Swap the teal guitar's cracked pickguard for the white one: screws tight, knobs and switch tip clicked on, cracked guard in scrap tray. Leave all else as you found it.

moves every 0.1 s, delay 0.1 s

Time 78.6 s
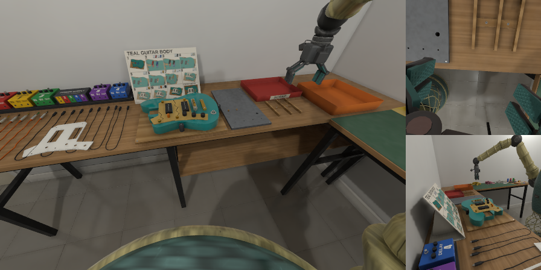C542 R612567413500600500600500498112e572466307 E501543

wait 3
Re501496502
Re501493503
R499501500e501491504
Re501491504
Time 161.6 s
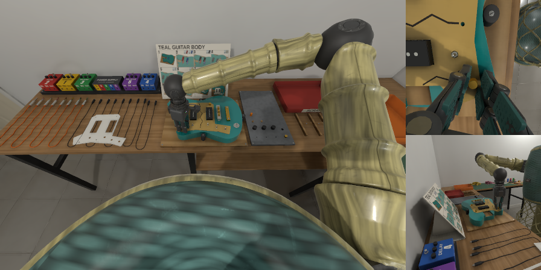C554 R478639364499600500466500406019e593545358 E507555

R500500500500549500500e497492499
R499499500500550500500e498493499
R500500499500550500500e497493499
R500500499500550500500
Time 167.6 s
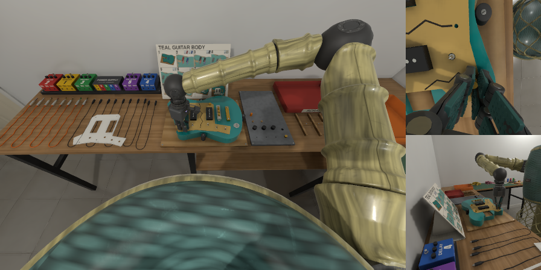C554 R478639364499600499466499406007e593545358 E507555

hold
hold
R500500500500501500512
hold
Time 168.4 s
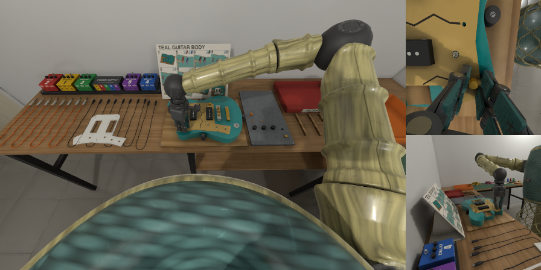C554 R478639364499600499470499405019e593546358 E507555

R500499499500543500500e498496499
R500499499500549500500e498493499
R500500500500550500500e497491499
R500500500500550500500e495492499
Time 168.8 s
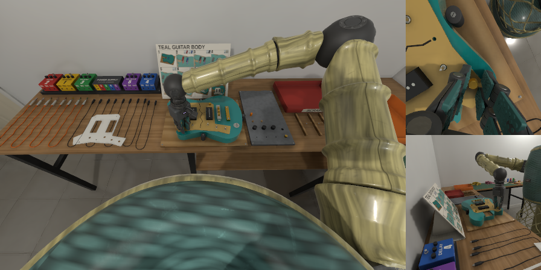C554 R478639364499600500420499440019e592544358 E507555

R500500500500550500500e495493499
R500499500500550500500
R500499500500550500500e496489498
R500500499500550500500e497492498
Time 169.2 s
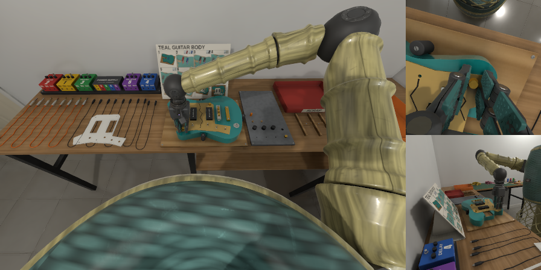C554 R478639364500600500401500513019e590539357 E507555

R500501500500550500500e496491498
R500500500500550500500e495488498
R499499500500550500500e495488498
R499499500500550500500e495487497
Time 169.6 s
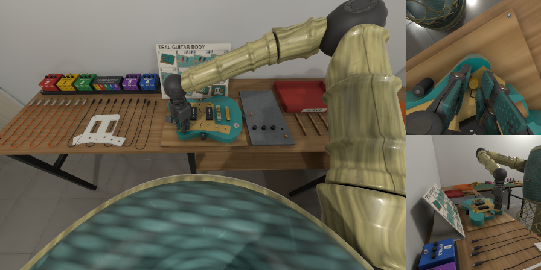C554 R478639364499600500438500578019e588535356 E507555

R500500500500550500500e494487497
R500500499500550500500e494487497
R500500500500550500500e494487497
R500499500500550500500e493486496
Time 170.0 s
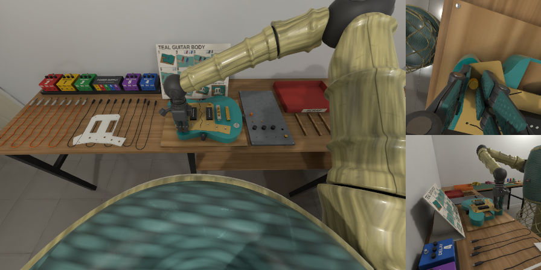C554 R478639364500600500510500600019e586529355 E507555

R500500500500550500500e492485496
R500500500500551500500e491484495
R500499499500552500500e490483495
R500499500500552500500
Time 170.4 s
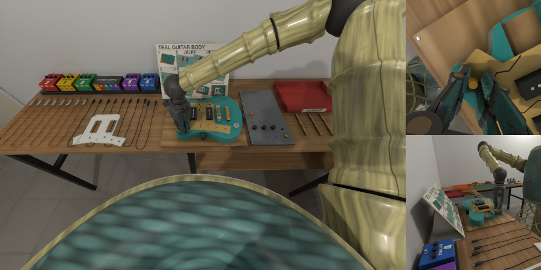C554 R478639364500600500577501564019e582522353 E507555

R500500500500552500500e488482494
R499500500500552500500
R500500500500553500500e486480492
R500499500500553500500e485480491
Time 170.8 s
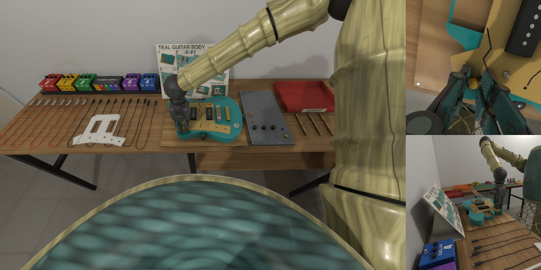C554 R478639364500600500599500489019e576514350 E507555

R500500499500554500500e482478490
R500499500500554500500e480477489
R499499500500554500500e477476487
R500500500500551500480e477477486
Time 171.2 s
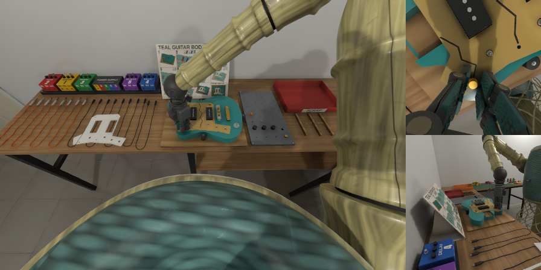C554 R478639364500600500559500420019e568505346 E507555

R500500499500531500500
R500499499500505500500
R500499499500476500500e514511508
R500499499500455500500e524522514
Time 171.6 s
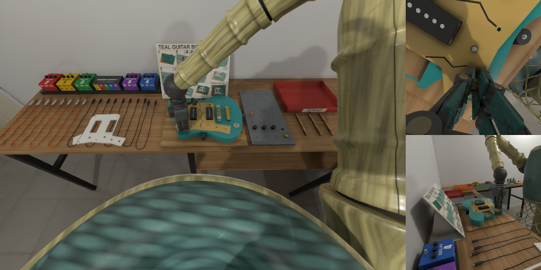C554 R478639364500600500533500406008e562498342 E507555

R500499500500446500500e526525514
R500499500500444500500e525526513
R500499500500445500500
R500499500499446500500e519523510
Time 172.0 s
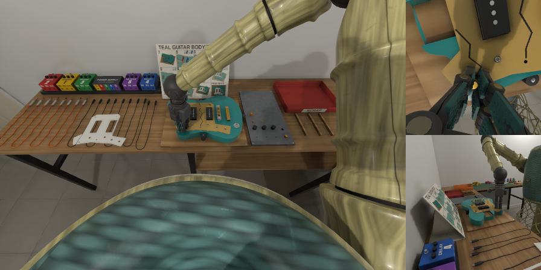C554 R478639364500600500591500458008e572508348 E507555

R500499500499448500500e519526510
R500499500500448500500
R500499500500447500500e514520507
R500499500500448500500
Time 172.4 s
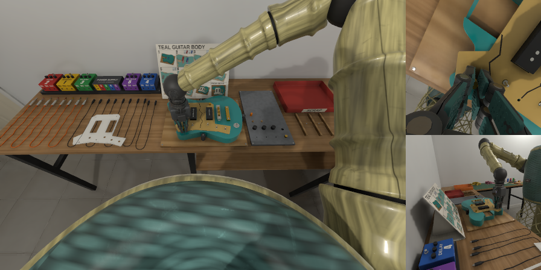C554 R478639364500600500593500537008e579517352 E507555

R500499500500448500500e511518505
R500499500500449500500e511519505
R500499500500450500500e509516504
R500499500500450500500e508515504
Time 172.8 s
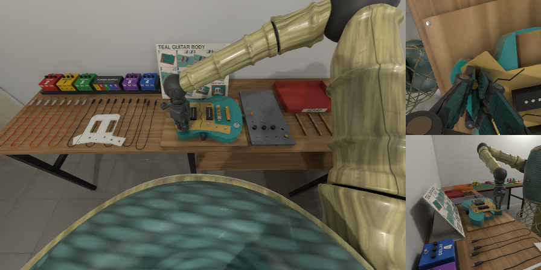C554 R478639364500600500539500592008e584526354 E507555

R500499500500450500500e507513503
R500499500500450500500e506513503
R500499500500450499500e506513503
R500499500500450499500
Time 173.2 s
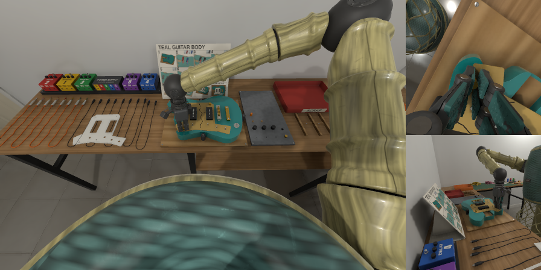C554 R478639364499600500464500593008e588532356 E507555

R500499500500450500500e504511502
R500499500500449500500e505514503
R500499500500449500500e504511502
R500499500500450499500e503509502
